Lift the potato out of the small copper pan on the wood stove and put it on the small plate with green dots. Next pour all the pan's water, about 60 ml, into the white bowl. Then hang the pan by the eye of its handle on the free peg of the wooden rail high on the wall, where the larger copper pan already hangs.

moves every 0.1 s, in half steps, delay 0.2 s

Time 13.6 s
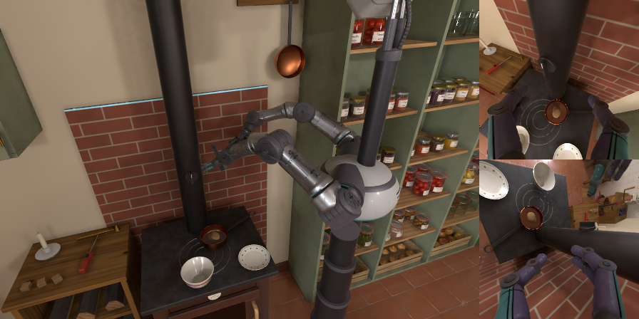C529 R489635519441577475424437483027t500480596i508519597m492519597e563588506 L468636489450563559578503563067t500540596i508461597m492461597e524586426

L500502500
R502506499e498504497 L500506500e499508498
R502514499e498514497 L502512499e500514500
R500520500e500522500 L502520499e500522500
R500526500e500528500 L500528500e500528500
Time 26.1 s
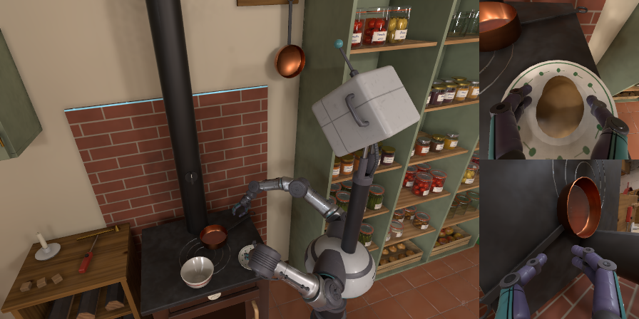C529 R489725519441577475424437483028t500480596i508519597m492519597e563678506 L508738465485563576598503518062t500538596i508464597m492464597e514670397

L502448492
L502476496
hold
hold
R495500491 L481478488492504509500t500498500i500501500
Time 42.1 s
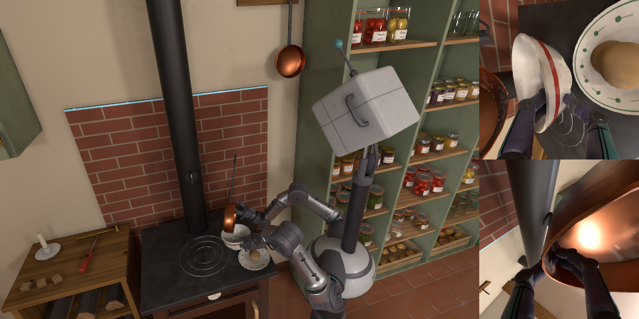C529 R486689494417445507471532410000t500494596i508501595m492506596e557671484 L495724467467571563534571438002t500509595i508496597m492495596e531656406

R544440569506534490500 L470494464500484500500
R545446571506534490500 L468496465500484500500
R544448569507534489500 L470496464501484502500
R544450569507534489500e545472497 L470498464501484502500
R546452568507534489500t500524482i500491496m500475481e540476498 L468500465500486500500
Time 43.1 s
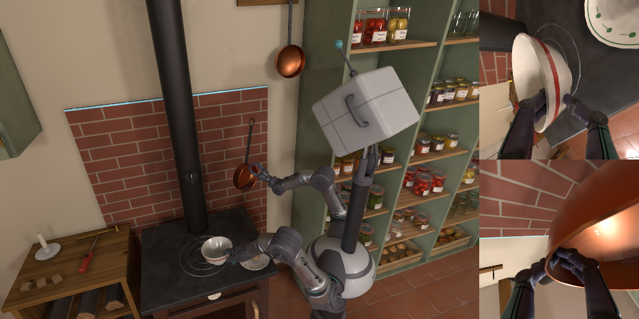C529 R510660533425458552434554448000t500495596i508502596m492506596e581651482 L478723448451571551550571450002t500509595i508496597m492495596e530655399

R544456569506534487500 L466506464501488502500
R543456567507534489500 L466508464500490500500
R542458566507534489500 L467512463500492500500
R540460567506534490500 L466518464501494502500
R537462561507532492500 L468524465501496502500
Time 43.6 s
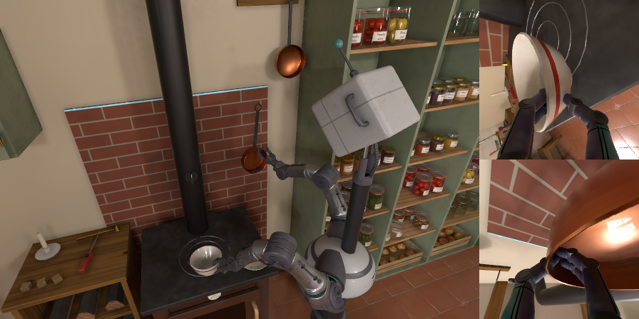C529 R523649553440463571429565474000t500495596i508502596m492506596e583650482 L468726438446571545555570455003t500509595i508496597m492495596e525657395

R529472546506524494500 L475530473
R519482529505516497500 L485530481
R510490513 L495518491
L498504497
R502496499
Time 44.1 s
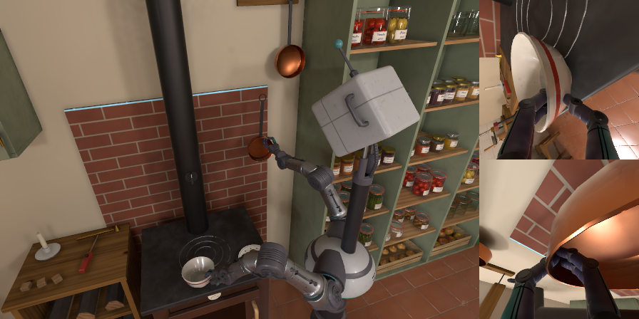C529 R531642566455463581430571494000t500495596i508502596m492506596e579652484 L461733431445571544556571457002t500509595i508496596m492495596e519663391

R500496500501500502500 L502498499
hold
Lt500488495i500515491m500510495
R500496500 Lt500496498i500505497m500504498
R500494504 Lt500501500i500499500m500499500
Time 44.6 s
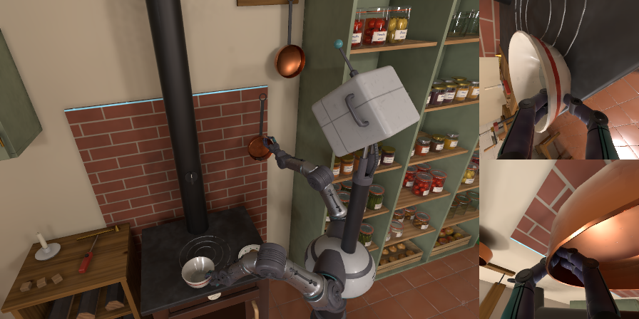C529 R531642567455463581430571494000t500495596i508502596m492506596e579652484 L461734431444571544556571457002t500509595i508497596m492495596e518664391

R501490509502500499500
R498486513503500498500 Lm500499500
R496484514503500498500 L500500500t500500499i500499500m500499500
R496486514503500498500 Lt500502500i500497500m500497500
R496486514501500497500 Lt500507500i500491500m500492500
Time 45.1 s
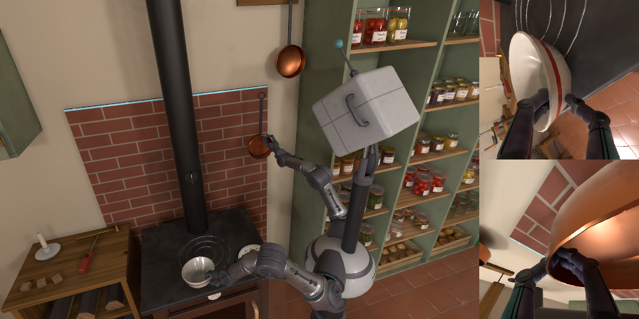C529 R530640569455462581431572495000t500495596i508502596m492506596e578653486 L461733431444571544556571457007t500512596i508495597m492493597e518664391

R496486514501500497500 Lt500512500i500487500m500489500
R499488510 Li500487500m500488500
R499492505 Lt500505500
Lt500500501
Lt500498500
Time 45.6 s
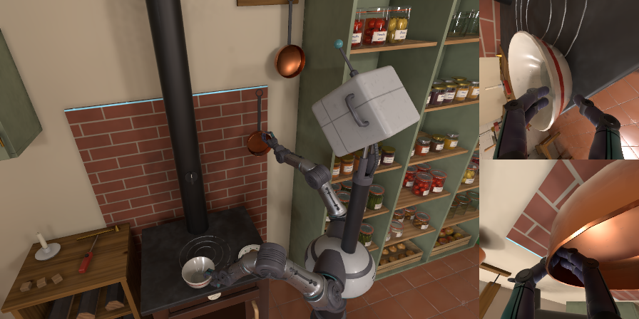C529 R529637573454462580433574496000t500495596i508502596m492506596e578654490 L461734431444570544556571457030t500523596i508482597m492482597e518664391

R502496499 Lt500499500
hold
hold
R502494499 L502496499
R502488499e504490502 L502490499e501490502
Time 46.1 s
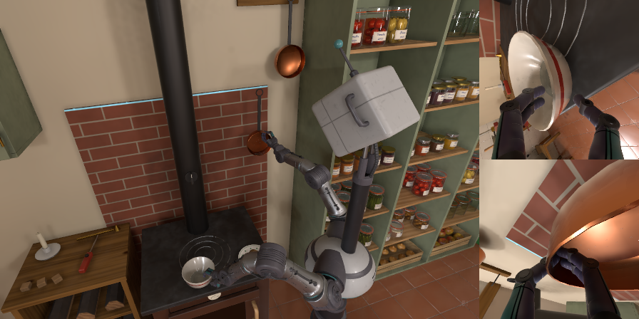C529 R529637573454462580433574496000t500495596i508503596m492506596e578655491 L461734431444570544556571457032t500522596i508479597m492479597e518664391

R502480499e502482503 L502482499e499482503
R500474500e501476502 L499476498e498476501
R499470498e498472501 L499472498e498472501
R501464497e500466500 L502466499e500466500
R502458499e500462500 L502460499e502462499
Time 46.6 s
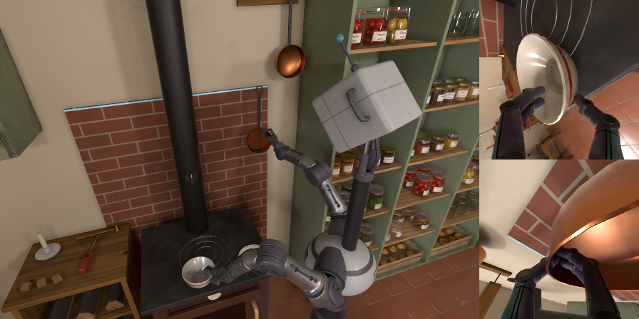C529 R529633573454462580432574496000t500495596i508503596m492506596e578651491 L461729431444570544556571457032t500522596i508479597m492479597e518660391

R502452499e498462501 L500454500e501458497
R500446500e498460501 L500448500e504456495
R500448500e499460503 L502452499e502456496
R502454499e501460502 L502456499e502458499
R502458499e500460500 L500460500e500460500
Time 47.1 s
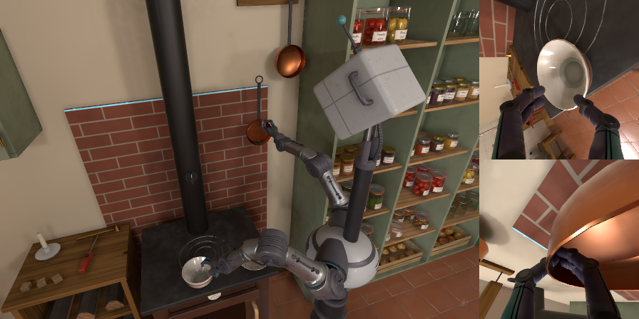C529 R529621573454462580432574496000t500495596i508503596m492506596e578641491 L461717431444570544556571457032t500522596i508479597m492479597e519649391

R502458499e500460500 L499460498e500460500
R501458497e500460500 L501460497e500460500
R502460499e500460500 L502460499e500460500
R502458499e498460501 L502460499e500460500
R500458500e498460501 L500462500e498460501
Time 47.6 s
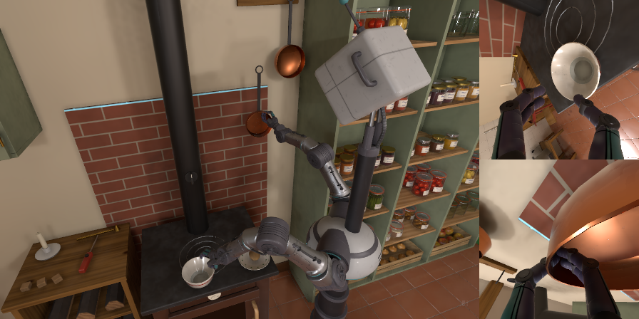C529 R529609573454462580432574496000t500495596i508503596m492506596e578630491 L461706431444570544556571457032t500522596i508479597m492479597e519638390

R499456498e498460501 L500458500e498460501
R502454499e500460500 L502456499e502458499
R502454499e500460500 L502458499e502458499
R502458499e500460500 L502460499e498460501
R502460499e500460500 L500460500e498460501
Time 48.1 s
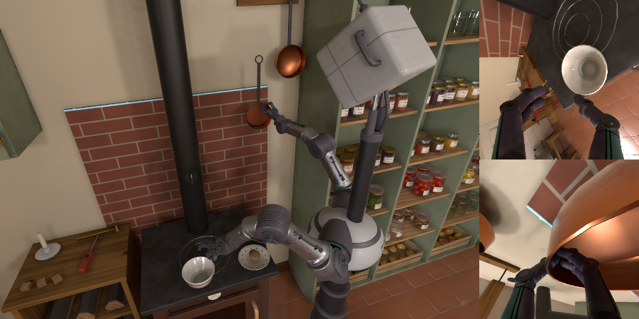C529 R529598573454462580433574496000t500495596i508503596m492506596e578618491 L461694431444570544556571457032t500522596i508479597m492479597e519627390

R502454499i500489495m500475482e500460500 L499458498e500460500
R501454497e498460501 L501458497e500458500
R501458497e498460501 L502458499e500458500
R500458500e500460500 L500460500e500460500
R500454500e499460503 L500458500e500458500
